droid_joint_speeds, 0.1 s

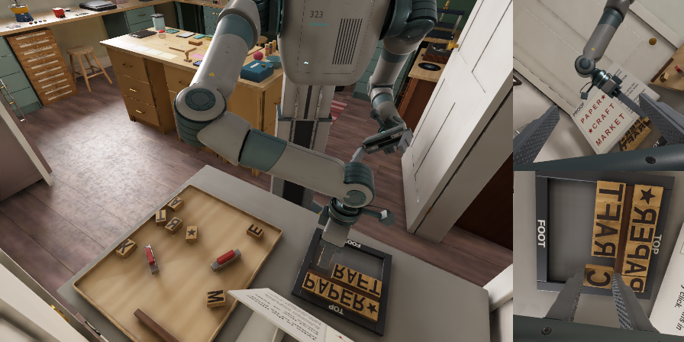R joints 74 17 -98 90 -105 78 14, 587 -27 906, -1 -1 -100, 88 -48 0, 44. L joints -42 13 -4 137 111 -21 36, 361 130 1059, 83 -54 15, -32 -67 -67, 128. Torso joints 848. Base. Camera 968 -223 1530, -75 1 -66, 0 100 2

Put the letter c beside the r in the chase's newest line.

[0.00, -0.02, 0.01, -0.03, 0.00, 0.00, -0.02, 0.74, 0.00, 0.00, 0.01, 0.00, 0.01, 0.00, 0.00, 0.00, 0.000, 0.000, 0.000, 0.00]
